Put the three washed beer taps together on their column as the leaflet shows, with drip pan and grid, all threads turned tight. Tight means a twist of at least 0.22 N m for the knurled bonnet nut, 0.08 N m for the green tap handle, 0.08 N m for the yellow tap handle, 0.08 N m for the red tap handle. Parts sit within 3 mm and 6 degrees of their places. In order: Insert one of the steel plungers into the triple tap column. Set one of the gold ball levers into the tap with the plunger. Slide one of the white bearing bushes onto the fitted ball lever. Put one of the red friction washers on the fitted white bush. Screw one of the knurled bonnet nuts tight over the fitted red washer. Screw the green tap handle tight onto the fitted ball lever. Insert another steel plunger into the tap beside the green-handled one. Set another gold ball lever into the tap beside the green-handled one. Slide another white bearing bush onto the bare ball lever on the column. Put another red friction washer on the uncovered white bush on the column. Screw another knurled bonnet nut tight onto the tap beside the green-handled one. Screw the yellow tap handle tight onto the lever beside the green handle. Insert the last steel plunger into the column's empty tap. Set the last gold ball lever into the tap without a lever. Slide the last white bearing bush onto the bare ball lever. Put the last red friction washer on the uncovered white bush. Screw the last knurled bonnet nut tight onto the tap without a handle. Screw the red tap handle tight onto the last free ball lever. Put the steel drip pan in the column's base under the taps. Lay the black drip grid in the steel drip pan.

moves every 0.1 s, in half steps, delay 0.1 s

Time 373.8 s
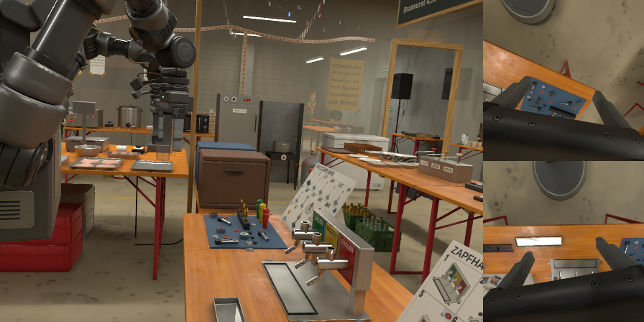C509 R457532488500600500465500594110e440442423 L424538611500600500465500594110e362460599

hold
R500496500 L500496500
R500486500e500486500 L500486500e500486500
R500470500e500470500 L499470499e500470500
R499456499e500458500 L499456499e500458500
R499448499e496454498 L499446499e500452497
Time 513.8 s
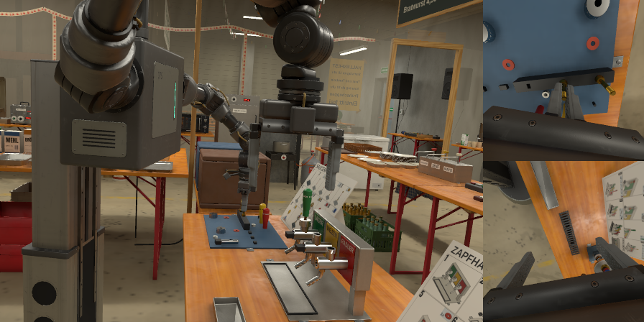C509 R518533402500600500600500508110e470446366 L507616665500600500520500598008e463503657

hold
hold
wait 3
L500488500
L500476500
L501456499
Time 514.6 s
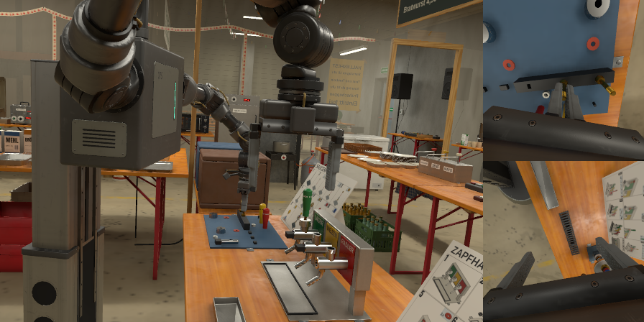C509 R518533402500600500600500508110e470446366 L506615665500600500520500598007e463502657

L500442494
L508436479
L516444455
L528456419
L538466391
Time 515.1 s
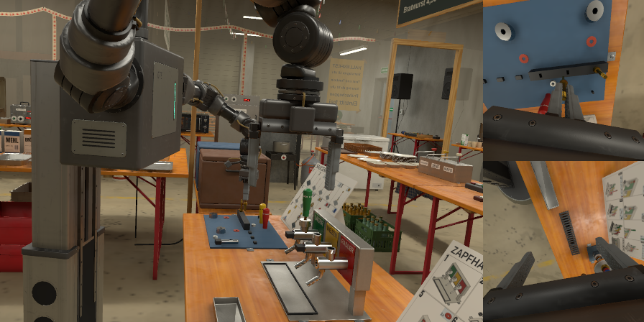C509 R518533402500600500600500508110e470446366 L508602660500600500520500598007e457499658

L544472374
L543474367
L536472365e577494480
L533470365e582490473
L533468365e590488465
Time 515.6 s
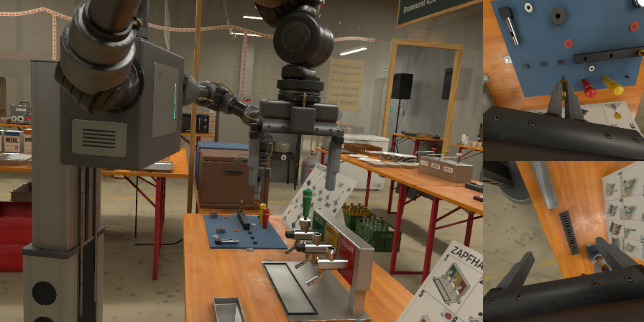C509 R518533402500600500600500508110e470446366 L518594629500600501520499598007e470499655

L530470365e599490454
L529468364e605484443
L530468362e613470427
L530468365e613458413
L529466364e610452400
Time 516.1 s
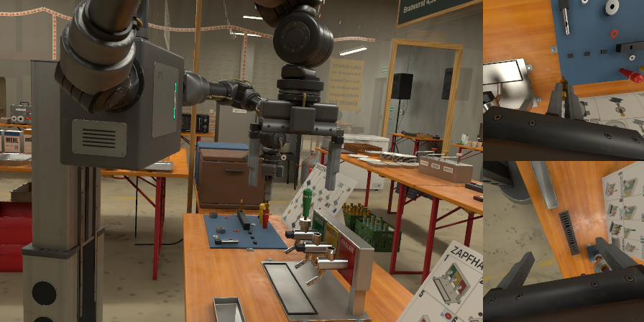C509 R518533402500600500600500508110e470446366 L526586594500600501520499598007e497495641

L529466364e598466394
L530466362e589468390
L534470370e576456380
L543468373e564454380
L555468377e552468380
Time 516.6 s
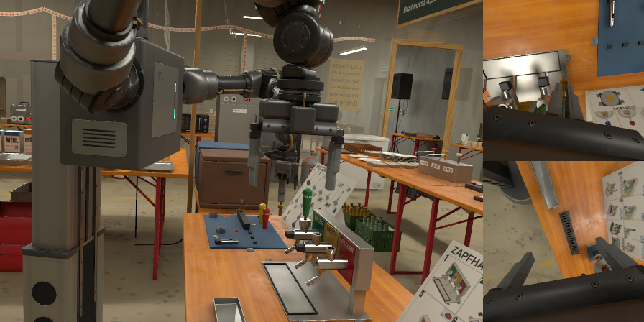C509 R518533402500600500600500508110e470446366 L534577559500600501520499598007e522484612

L565468382499500499500e541478385
L573472391e532484391
L571478401e523488396
L555494424
L536510453
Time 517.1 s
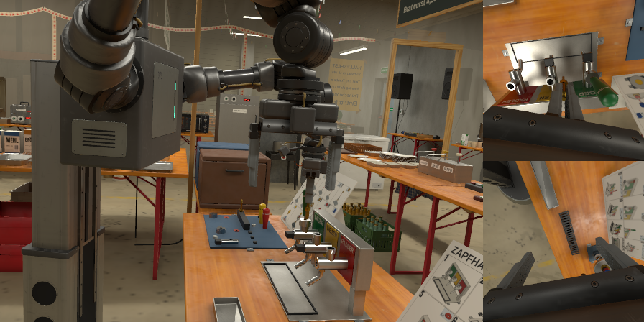C509 R518533402500600500600500508110e470446366 L551570529500600500520500598007e532478582

L516518479
L507518496
L500510503
hold
L500500500
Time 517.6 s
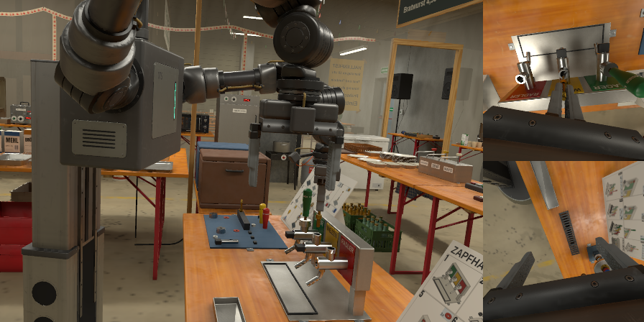C509 R518533402500600500600500508110e470446366 L555573523500600500520500598007e534481575

hold
hold
L499506501
L499516501
L499530501
